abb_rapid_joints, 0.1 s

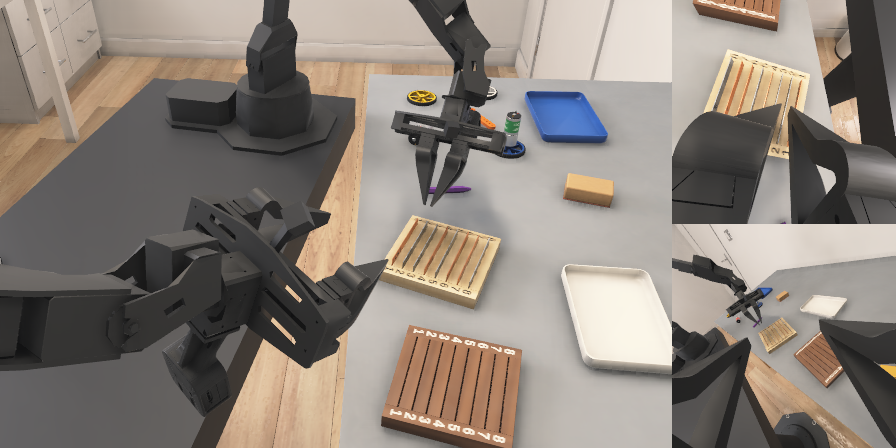R joints 55 -11 132 -16 -13 -158, 311 -95 250, 50 81 -31, 82 -56 -13, 66. L joints 20 11 120 49 55 67, 357 228 87, -13 -61 -78, -98 20 1, 8. Camera 394 -475 568, -18 78 -60, 97 23 0
T_ROB_R: MoveAbsJ [54.7,-11.3,131.8,-15.7,-12.6,-157.9], vmax, fine, tool0;
T_ROB_R: g_MoveTo 66.0;
T_ROB_L: MoveAbsJ [20.0,11.4,119.6,49.4,54.6,67.0], vmax, fine, tool0;
T_ROB_L: g_MoveTo 7.9;

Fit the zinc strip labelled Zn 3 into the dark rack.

T_ROB_L: MoveAbsJ [21.8,14.0,119.3,49.3,52.2,66.5], vmax, fine, tool0;
